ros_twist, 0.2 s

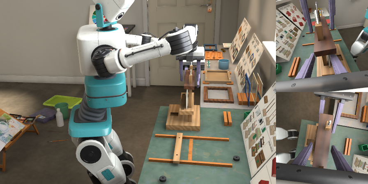R 455 -15 232, 7 24 -97, 96 -27 0, 65. L 489 57 167, -24 -83 -50, -96 27 0, 50. Base. Camera 62 -1485 796, 8 92 -38, 99 -11 -4

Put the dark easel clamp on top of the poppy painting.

right_twist: {linear: {x: 0.000, y: 0.000, z: 0.028}, angular: {x: 0.00, y: 0.00, z: 0.00}}
right_gripper: {position: 0.065}
left_twist: {linear: {x: 0.000, y: 0.000, z: 0.000}, angular: {x: 0.00, y: 0.00, z: 0.00}}
left_gripper: {position: 0.050}
cmd_vel: {linear: {x: 0.000, y: 0.000}, angular: {z: 0.00}}
